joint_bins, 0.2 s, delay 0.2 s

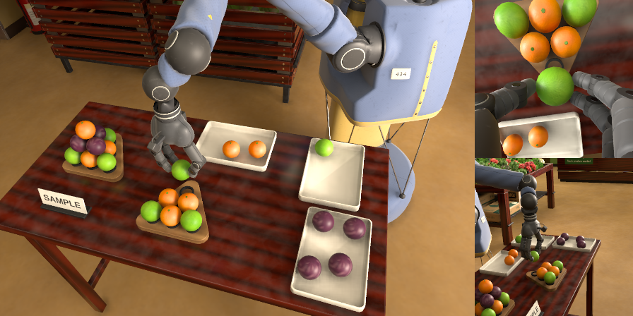R joints -1 137 -20 89 -68 46 -141, 517 -841 131, 1 -1 -100, -61 -79 0, 46, tips 0 -35 176, 15 34 178, -15 34 178. Torso joints 338. Base. Camera 1162 -739 833, -68 5 -73, 13 99 -6

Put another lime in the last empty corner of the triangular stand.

129 121 129 131 128 120 131 53 128 128 128 128 128 128 128 128 128 127 128 128 128
